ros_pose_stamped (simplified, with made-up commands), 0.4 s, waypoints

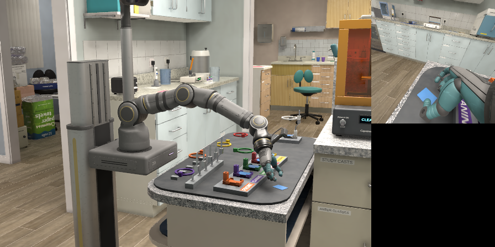R 710 -160 35, 57 -7 -82, -12 -99 0, 29, tips 13 11 91, 13 68 91, 5 37 62. Base. Camera 973 -1457 481, -41 89 -19, 91 42 -1
pose: {position: {x: 0.7102, y: -0.1599, z: 0.0355}, orientation: {x: 0.953, y: -0.058, z: 0.298, w: 0.020}}
gripper: {position: 0.0289}
thumb: {thumb_x: 0.0133, thumb_y: 0.0107, thumb_z: 0.0905}
index: {index_x: 0.0134, index_y: 0.0677, index_z: 0.0911}
middle: {middle_x: 0.0054, middle_y: 0.0367, middle_z: 0.0621}
base: {forward: 0.0000, left: 0.0000, turn_left: 0.000}

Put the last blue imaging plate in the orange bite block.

pose: {position: {x: 0.7207, y: -0.1610, z: 0.0319}, orientation: {x: 0.949, y: -0.059, z: 0.309, w: 0.020}}
thumb: {thumb_x: 0.0132, thumb_y: 0.0105, thumb_z: 0.0904}
index: {index_x: 0.0135, index_y: 0.0679, index_z: 0.0912}
middle: {middle_x: 0.0055, middle_y: 0.0368, middle_z: 0.0623}
base: {forward: -0.0001, left: 0.0002, turn_left: 0.000}
